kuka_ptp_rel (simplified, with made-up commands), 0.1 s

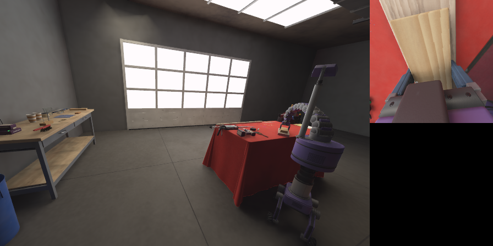R joints -33 22 3 13 -3 22 24, 598 314 65, 0 0 -100, 8 -100 0, 89. Torso joints 172. Base. Camera -1811 258 624, 72 64 -28, 67 -74 5

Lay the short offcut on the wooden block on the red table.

GRIP(78.9)
